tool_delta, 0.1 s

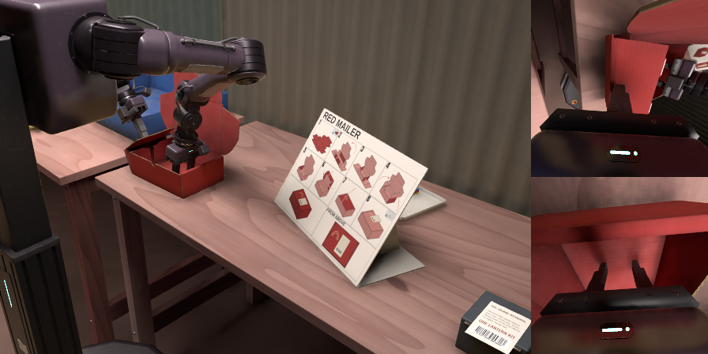R -250 707 1405, -15 98 13, -66 0 -75, 44. L -385 627 1528, 44 81 -40, 60 -59 -53, 0. Base. Camera 724, 0 45 89, 100 -1 0

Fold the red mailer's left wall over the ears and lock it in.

R502500509500500500500 L501500501500500500501 B500500500
